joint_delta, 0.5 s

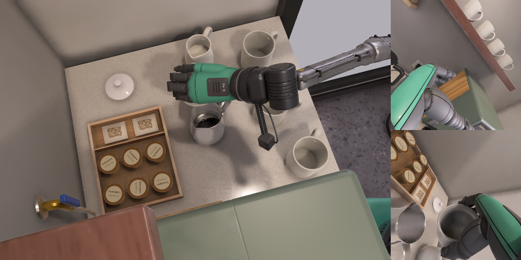R joints 1 70 17 93 27 -68 11, 454 -681 181, -7 -57 -82, 92 -35 17, 79, tips 14 1 124, 21 93 125, 5 96 125, -12 92 122, -27 89 109. L joints 46 22 4 122 -112 75 -96, 468 115 489, 11 -99 -2, -99 -11 1, 96, tips 15 12 123, 21 -106 124, 4 -106 125, -13 -107 122, -28 -104 102. Torso joints 336. Camera 598 -382 889, -12 -29 -95, -86 51 -5

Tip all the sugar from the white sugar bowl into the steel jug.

R575460515481600455576485t501536497i499479500m501488500r501495500l500502500 L499500501501501500500500
